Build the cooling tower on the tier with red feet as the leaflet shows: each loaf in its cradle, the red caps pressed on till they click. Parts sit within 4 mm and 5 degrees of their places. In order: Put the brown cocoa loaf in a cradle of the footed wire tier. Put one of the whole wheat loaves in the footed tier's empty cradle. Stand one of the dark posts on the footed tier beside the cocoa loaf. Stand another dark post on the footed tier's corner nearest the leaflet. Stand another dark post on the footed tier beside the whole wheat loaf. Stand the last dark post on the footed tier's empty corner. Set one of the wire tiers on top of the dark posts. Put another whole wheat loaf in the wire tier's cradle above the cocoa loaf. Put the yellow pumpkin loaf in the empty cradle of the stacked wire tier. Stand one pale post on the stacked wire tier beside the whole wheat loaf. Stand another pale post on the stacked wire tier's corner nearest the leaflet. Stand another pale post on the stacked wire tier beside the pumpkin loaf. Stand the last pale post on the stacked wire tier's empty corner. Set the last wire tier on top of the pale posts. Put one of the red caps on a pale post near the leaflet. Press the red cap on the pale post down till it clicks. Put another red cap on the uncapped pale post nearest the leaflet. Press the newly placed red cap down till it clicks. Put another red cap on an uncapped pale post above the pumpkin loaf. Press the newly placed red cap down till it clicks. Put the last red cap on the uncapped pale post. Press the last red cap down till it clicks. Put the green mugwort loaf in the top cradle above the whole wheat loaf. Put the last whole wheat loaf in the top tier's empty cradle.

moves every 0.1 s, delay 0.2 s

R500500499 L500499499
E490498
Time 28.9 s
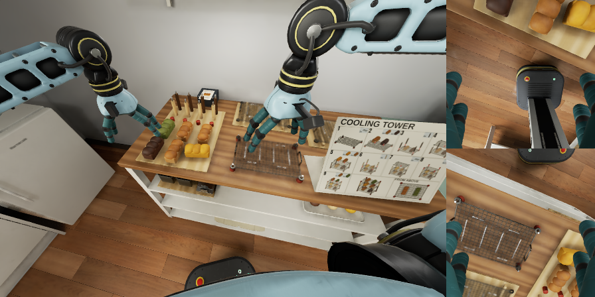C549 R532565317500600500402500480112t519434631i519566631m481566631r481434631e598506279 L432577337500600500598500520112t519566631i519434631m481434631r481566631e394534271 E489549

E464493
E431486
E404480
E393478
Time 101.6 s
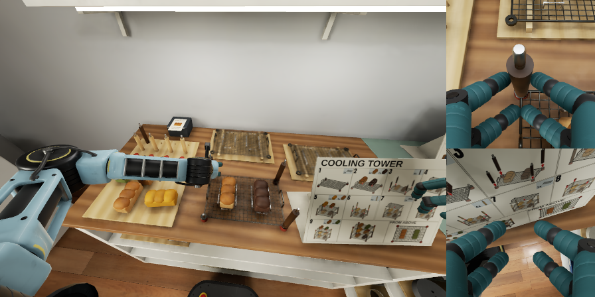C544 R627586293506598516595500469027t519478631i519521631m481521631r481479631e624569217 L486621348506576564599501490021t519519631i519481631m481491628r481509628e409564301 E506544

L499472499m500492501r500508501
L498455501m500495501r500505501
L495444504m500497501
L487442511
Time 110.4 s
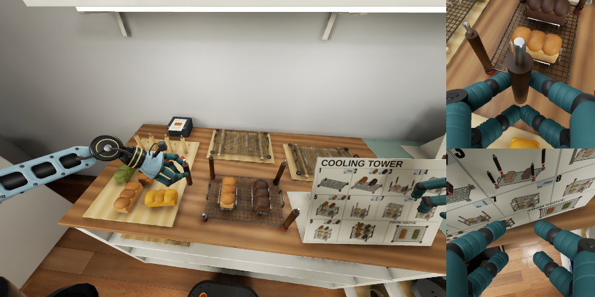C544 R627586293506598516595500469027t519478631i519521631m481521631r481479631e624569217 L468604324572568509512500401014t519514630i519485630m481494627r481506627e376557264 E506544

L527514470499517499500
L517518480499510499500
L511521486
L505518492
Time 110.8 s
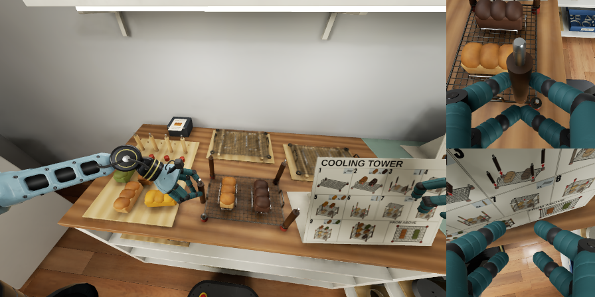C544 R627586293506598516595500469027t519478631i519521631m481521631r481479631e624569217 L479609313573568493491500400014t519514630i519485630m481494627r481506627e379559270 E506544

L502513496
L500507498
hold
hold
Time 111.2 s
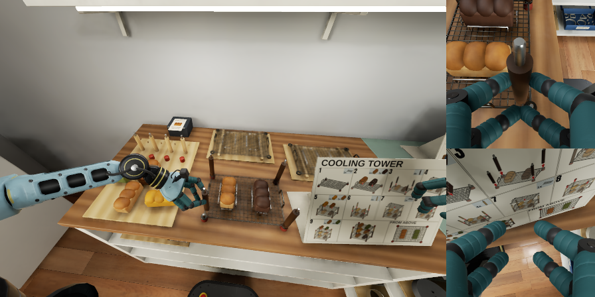C544 R627586293506598516595500469027t519478631i519521631m481521631r481479631e624569217 L481614311573568492490500401014t519514630i519485630m481494627r481506627e380560271 E506544

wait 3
L499500498
L497500496
L496500495501500500500
L496499494
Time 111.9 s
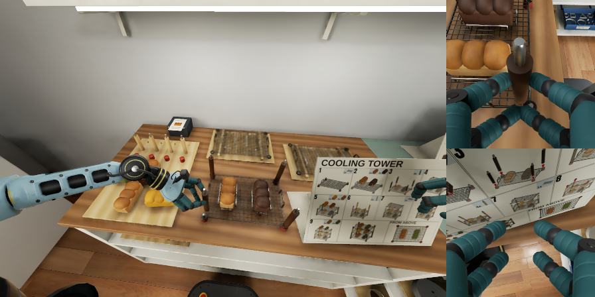C544 R627586293506598516595500469027t519478631i519521631m481521631r481479631e624569217 L481615310573568493490500400014t519514630i519485630m481494627r481506627e379560271 E506544

L496499493501500499500
L495500493
L495500493
L495500493
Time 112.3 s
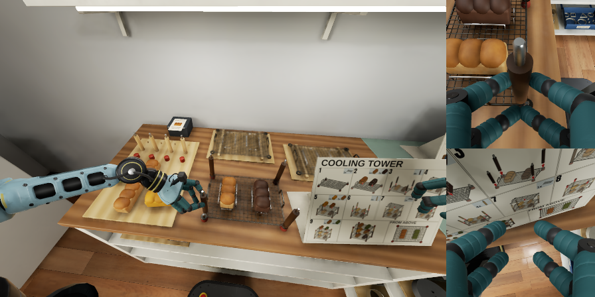C544 R627586293506598516595500469027t519478631i519521631m481521631r481479631e624569217 L479615308573568493490501400014t519514630i519485630m481494627r481506627e378560268 E506544

L496500493
L497502495
L498503497
L499504499
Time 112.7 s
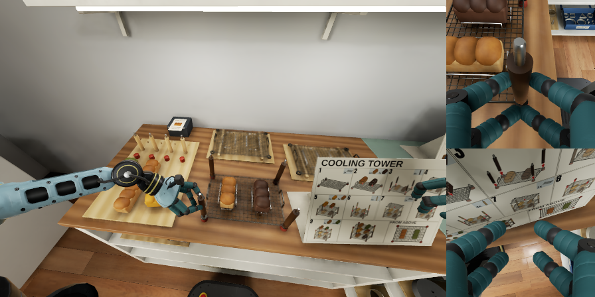C544 R627586293506598516595500469027t519478631i519521631m481521631r481479631e624569217 L478615307573568493490501400014t519514630i519485630m481494627r481506627e377559266 E506544

L499505499501500500500
L500505499
L500505499
L500505499
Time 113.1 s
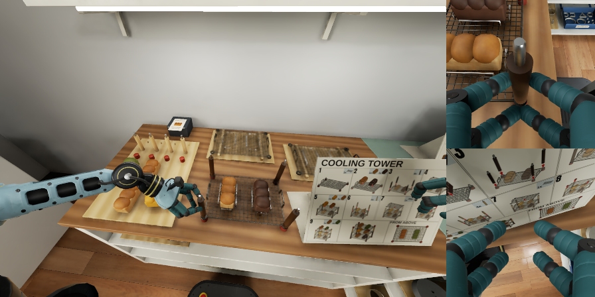C544 R627586293506598516595500469027t519478631i519521631m481521631r481479631e624569217 L478617306573568494490501400014t519514630i519485630m481494627r481506627e377560266 E506544

L499506499
L499506499
L499506499
L499506499
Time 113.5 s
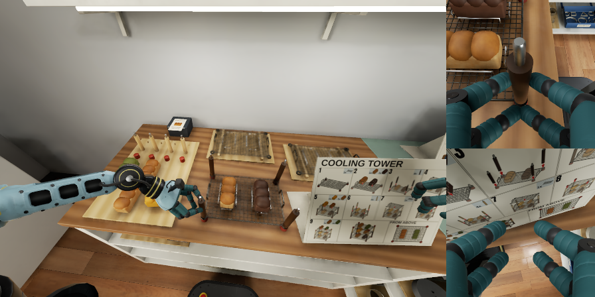C544 R627586293506598516595500469027t519478631i519521631m481521631r481479631e624569217 L478619306573568494490501400014t519514630i519485630m481494627r481506627e378560267 E506544

L499505499
hold
hold
L500500499
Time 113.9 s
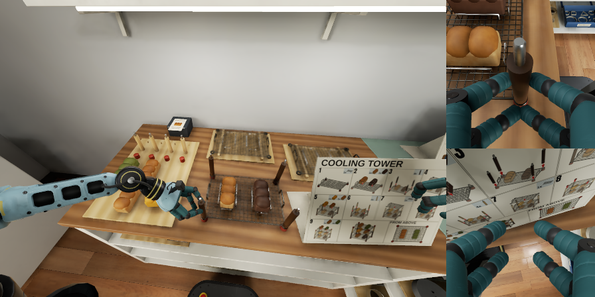C544 R627586293506598516595500469027t519478631i519521631m481521631r481479631e624569217 L478621306573568494490501400014t519514630i519485630m481494627r481506627e378561267 E506544

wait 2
L499500499t500491496i500516493m500508496r500492496
L499501499t500497499i500505498m500502499r500498499
Lt500501500i500499500m500499500r500501500
Lt500503500i500497500m500497500r500503500
Lt500505500i500495500m500494501r500506501
Lt500509500i500491500m500487502r500512502
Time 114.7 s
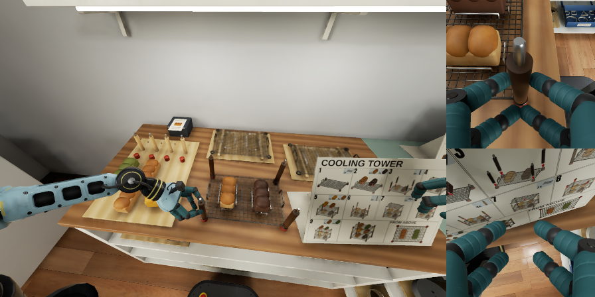C544 R627586293506598516595500469027t519478631i519521631m481521631r481479631e624569217 L478621306573568494490502400017t519516631i519483631m481493628r481507628e378561267 E506544

Lt500507501i500494501m500487503r500513503
Lt500504500i500497500m500489502r500511502
hold
Lm500496501r500504501
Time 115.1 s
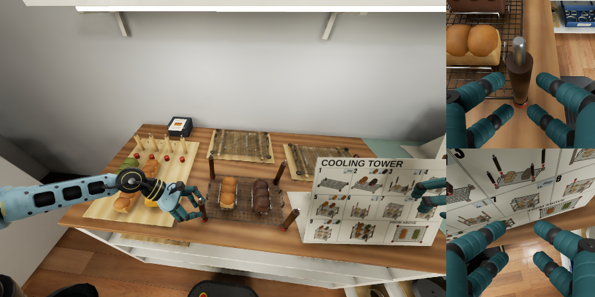C544 R627586293506598516595500469027t519478631i519521631m481521631r481479631e624569217 L478621306573568494490501400032t519524631i519476631m481481630r481519630e378561267 E506544

hold
hold
R499495499e500494500 L500495499e500495501
R499487499e500487500 L500487499r500501500e500487501
R499478499e500478500 L499478499e500479501
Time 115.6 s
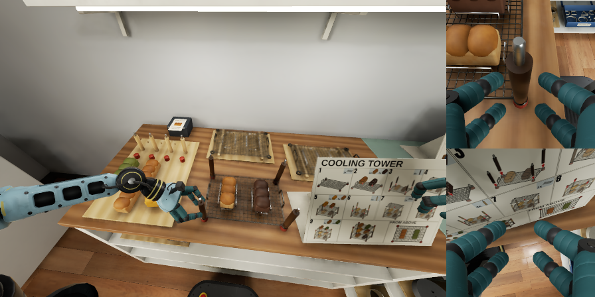C544 R627586293506598516595500469027t519478631i519521631m481521631r481479631e624568217 L478621306573568494490501400033t519525631i519476631m481476631r481524631e378561267 E506544

R500470499e501473501 L499471499e500474500
R500468498e501471502 L499469499e500473499
R499470499e501472501 L500470499e500473500
R499473499e500474501 L500473499e500475501
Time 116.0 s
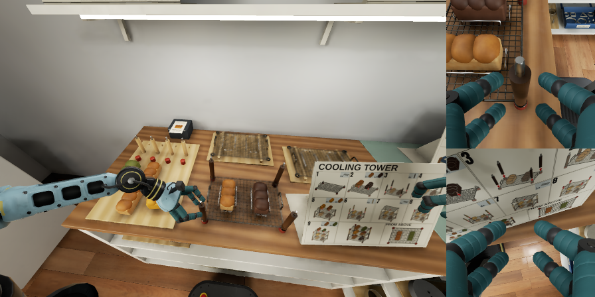C544 R627585293506598516595500469027t519478631i519521631m481521631r481479631e625567217 L478620306573568494490502400033t519525631i519476631m481476631r481524631e378559267 E506544

R499475499e500475500 L500475499e500475501
R500476499e500476500 L499477499e500476501
R499481499e499479498 L499481499e501478501
Re499485498 Le501485502
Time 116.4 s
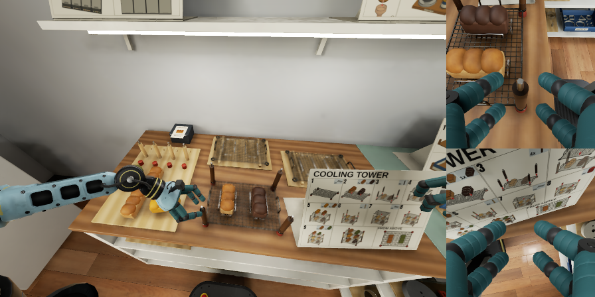C544 R627584293506598516595500469027t519478631i519521631m481521631r481479631e625567217 L478620306573568494490501400033t519525631i519476631m481476631r481524631e378559267 E506544

R499495499
hold
hold
R495498504504498500500 L500488502t500497500i500503500m500502500r500497500
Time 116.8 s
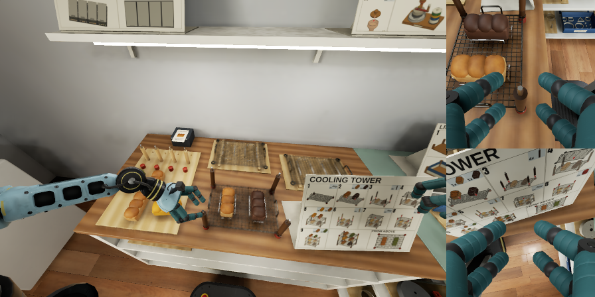C544 R627586293506598516595500469027t519478631i519521631m481521631r481479631e624568217 L478621306573568494490502400033t519525631i519476631m481476631r481524631e378561267 E506544

R491497509509495500500 L501479506i500506499m500506499r500494499
R485496516514491500500 L503477512500496499500i500502500m500502500r500497500
R482495520517489500500 L504482518500492499500t500496499i500507498m500507498r500493498
R480495523519488500500 L506490524500487499500t500501500i500499500m500499500r500501500
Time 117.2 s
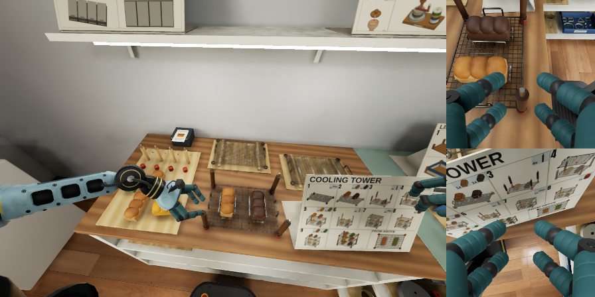C544 R625585295505597522596501472027t519478631i519521631m481521631r481479631e624570216 L478617308573568494491502400027t519522631i519479630m481479631r481521631e378560267 E506544

R479495525520488500500 L507495529500483500500t500500501i500499501
R479496525521487500500 L508498532500481500500m500497501r500503501
R478496525521487500500 L508499535500481500500
R478497525521487500500 L509500537500481500500
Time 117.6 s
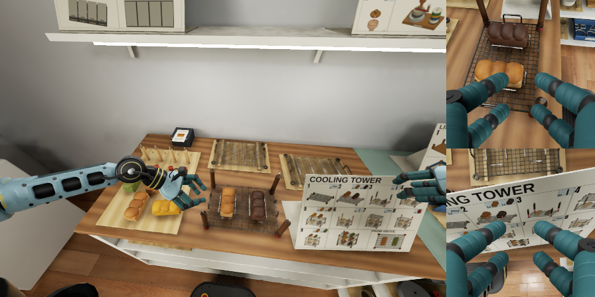C544 R618584304501590543599505487027t519478631i519521631m481521631r481479631e622574215 L480614317573568505506501400026t519522631i519479631m481480630r481521630e379560271 E506544

R477497526521487500500 L509500538501480500500
R477498526521487500500 L509500538501480500500
R475498526521487500500 L509499538501480499500
R475499526521488500500 L509499538500480499500
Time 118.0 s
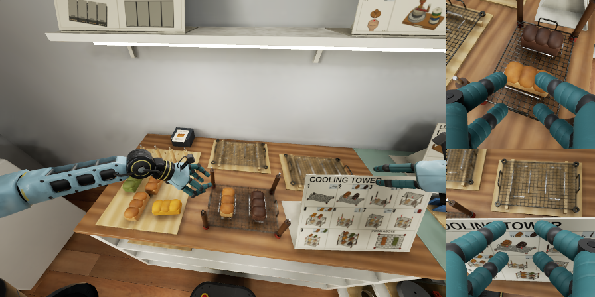C544 R611583314493577563600506504027t519478631i519521631m481521631r481479631e620580213 L484614330570568521529500404026t519521631i519479631m481479631r481521631e383561277 E506544

R474500527521488500500 L510499538500480500500e516502522
R471501529519489500500 L510500538501480500500
R468502532515491500500 L510500538501480500500
R461503537508496500500 L509500538501480500500
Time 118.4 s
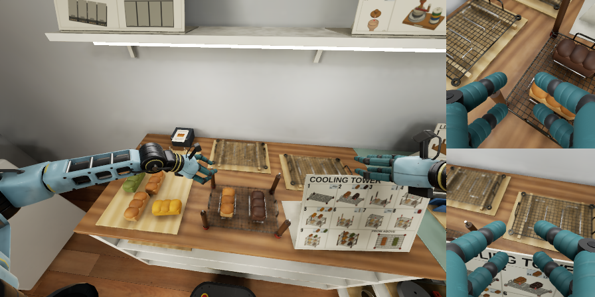C544 R602583324483560578598503520027t519478631i519521631m481521631r481479631e618584214 L487614344564568536550500413026t519521631i519479631m481479631r481522631e389563285 E506544

R456505540502501499500 L509499537501481500500
R461505534498503499500e526432540 L507500531501484500500
R479506523498505499500e508482533 L505500523500488500500
R482505516498504500500e488535535 L503500516500490500500
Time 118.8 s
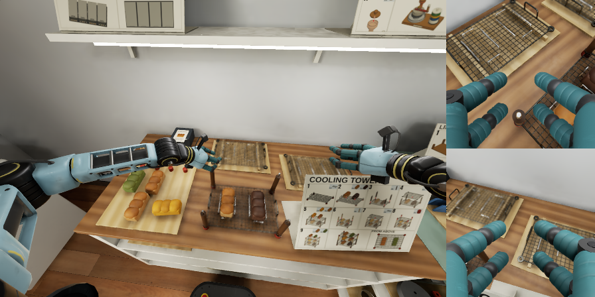C544 R588584338480554582597500524027t519478631i519521631m481521631r481479631e625571225 L490614358554568550568500427026t519521631i519479631m481479631r481522631e396566292 E506544

R478503515498502500500e481552538 L503499513501492500500
R473503517498501500500 L504499513501492500500
R468506524497502499500 L505500521501489500500
R460510533496504500500 L507500529500485500500
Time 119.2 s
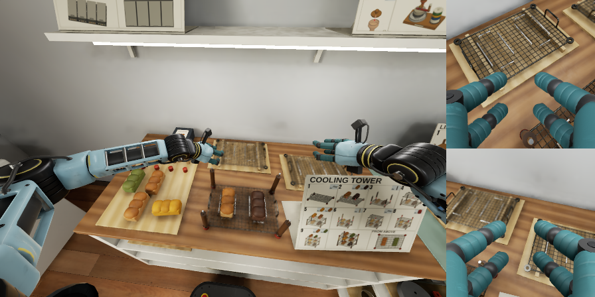C544 R581586344484557581598500519027t519478631i519521631m481521631r481479631e621581237 L492614364548568556576500435026t519521631i519479631m481479631r481522631e400567295 E506544

R453513540495506499500 L509500535500482500500
R450517543494506499500 L509500538500481500500
R453522543494507498500 L509499537500481500500
R456526542493507499500 L509499536501481500500
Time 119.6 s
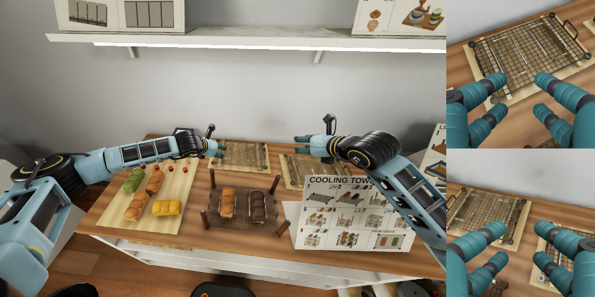C544 R568590356488561578599501514027t519478631i519521631m481521631r481479631e609590257 L494615375537568563586499449026t519521631i519479631m481479631r481522631e411569300 E506544

R463532542494508499500 L509499530501480500500
R468538542495508500500 L508501525501480500500
R475545542496509500500e463495532 L507503522501482500500
R481549540496509500500e470486530 L507507521500484500500
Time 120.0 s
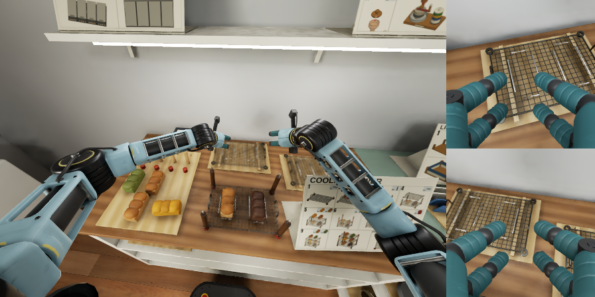C544 R553600371496568573600500506027t519478631i519521631m481521631r481479631e593592273 L497615387522568569596499470026t519521631i519479631m481479631r481522631e424571305 E506544

R488550537496509500500e476479528 L506515521500489501500
R494547532496508500500e476478526 L506524521
R499540526497507500500e478480521 L504528515
R501531519498506501500e479485516 L502526508
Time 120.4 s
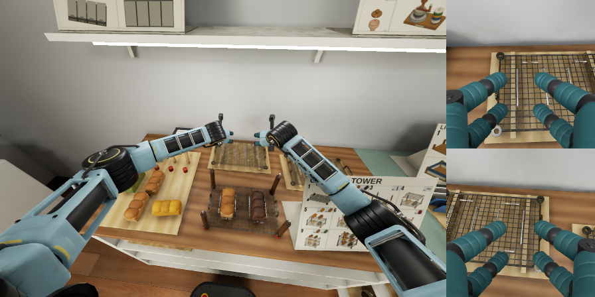C544 R546617386503572569600500495027t519478631i519521631m481521631r481479631e583586284 L500619395510569572599499487026t519521631i519479631m481479631r481522631e437572306 E506544

R501521512499504501500e483490511 L500520502501500500500
R501514506 L500512499
R501508502 L499507498
hold
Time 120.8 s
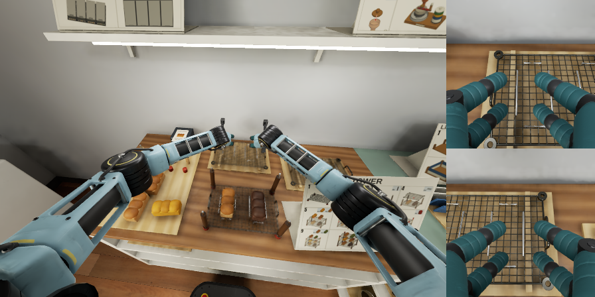C544 R546627393508574567599499489027t519478631i519521631m481521631r481479631e577581288 L500627399509569572599500488026t519521631i519479631m481479631r481522631e442575305 E506544

hold
R501500499
hold
hold
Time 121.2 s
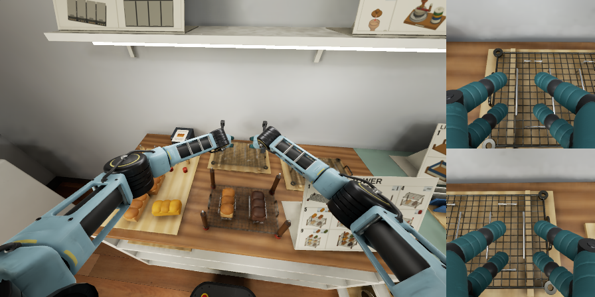C544 R546629394508574567599500489027t519478631i519521631m481521631r481479631e577581288 L500629399509569572599500488026t519521631i519479631m481479631r481522631e442575306 E506544

Re501491504
R499499498e504480508
Re505472510
Re503468511
Re500468510
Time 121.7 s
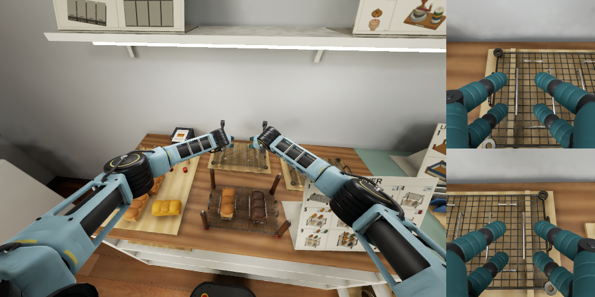C544 R546629394508574567599500489027t519478631i519521631m481521631r481479631e578576290 L500629399509568572599500488026t519521631i519479631m481479631r481522631e442575306 E506544

Re496467511
Re493467509
Re489467509
R501499498e485470509
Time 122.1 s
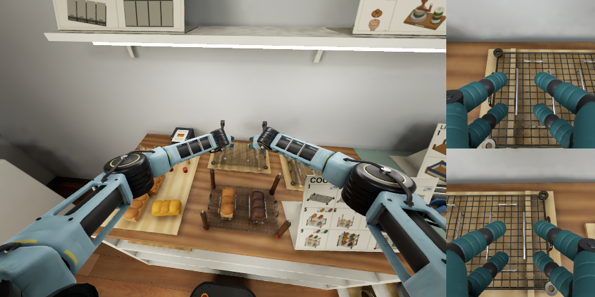C544 R546629394508574567599500489027t519478631i519521631m481521631r481479631e579565293 L500629399509568572599500488026t519521631i519479631m481479631r481522631e442575306 E506544

Re482470507
Re477473507
Re474475505
Re470475505
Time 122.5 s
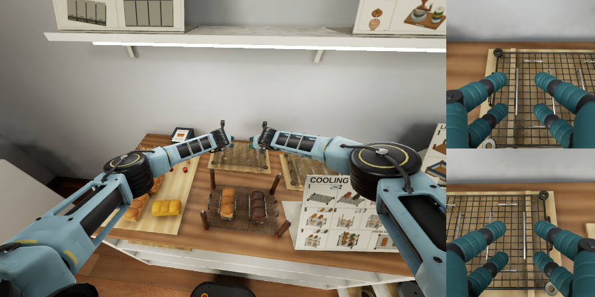C544 R546628394507574567599500489027t519478631i519521631m481521631r481479631e574554295 L500628399509569572599500488026t519521631i519479631m481479631r481522631e442575306 E506544

Re473480504
hold
R501499497
hold
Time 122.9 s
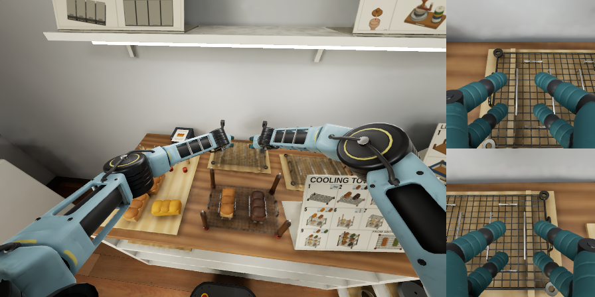C544 R546628394507574567599500489027t519478631i519521631m481521631r481479631e567546296 L500628399509569572599500488026t519521631i519479631m481479631r481522631e442575305 E506544

hold
hold
R499517498e499520501 L499516498
R499535498 L499534498
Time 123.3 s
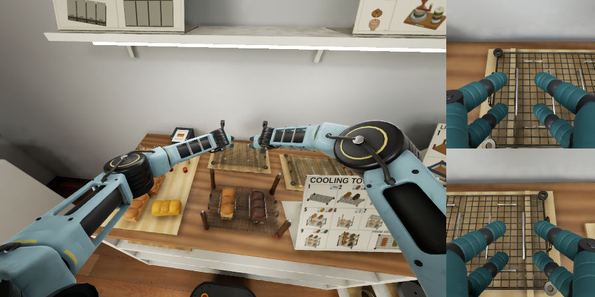C544 R546628394507574567599500489027t519478631i519521631m481521631r481479631e566546296 L500629399509569572599500488026t519521631i519479631m481479631r481522631e442575305 E506544

R500548497e497551500 L500547498
R500548498500501500500e495555496 L500548498e528515491
R501540497e495549494 L500538498501500500500e527510494
R501529497e493537493 L499526498
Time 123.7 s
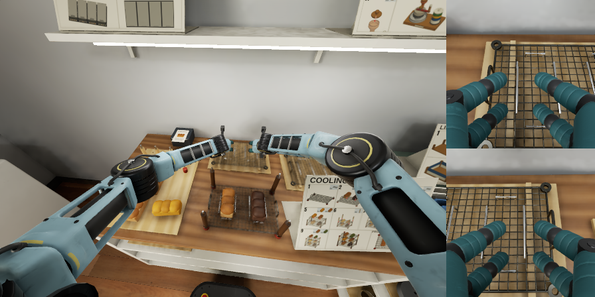C544 R546640394507574566599500489027t519478631i519521631m481521631r481479631e566560296 L500640399509569572599499488026t519521631i519479631m481479631r481522631e448580303 E506544

R501516496 L499513498
hold
hold
hold
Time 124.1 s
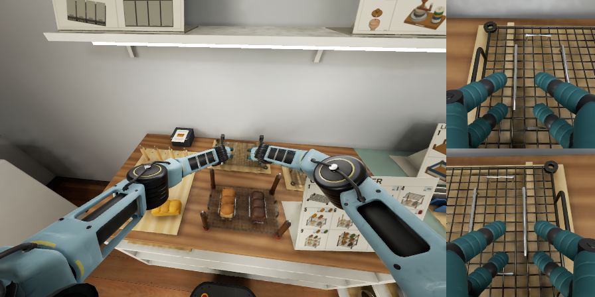C544 R546650394508575566599500488027t519478631i519521631m481521631r481479631e564569295 L500649399509568573599500488026t519521631i519479631m481479631r481522631e453582302 E506544

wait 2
L499499497
R499498497
hold
R500498497 L499498497
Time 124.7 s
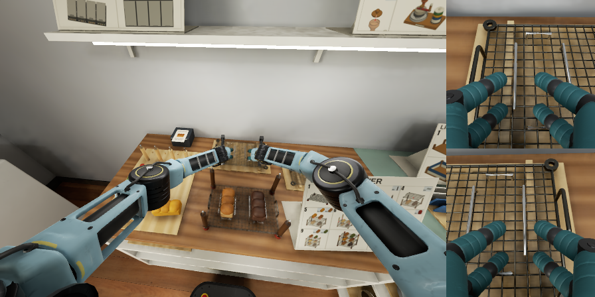C544 R546650394508574566599500488027t519478631i519521631m481521631r481479631e564569295 L500650399509568573599500488026t519521631i519479631m481479631r481522631e453582302 E506544

hold
hold
hold
R499499495 L498499495
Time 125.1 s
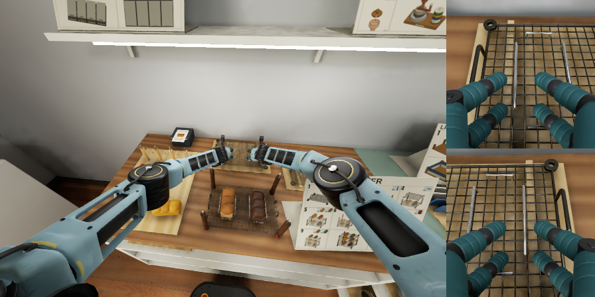C544 R546650393508574566599500488027t519478631i519521631m481521631r481479631e564568295 L500650399509568573599500488026t519521631i519479631m481479631r481522631e453582302 E506544

R499498492499499500500 L498499491499499500500
R498498486496499501500e513497499 L497499486495499501500
R498499480492499501500e517497498 L497499481490499502500
R498499477490500501500e518499497 L497499478487500502500
R498499476489500501500 L497499477485501502500
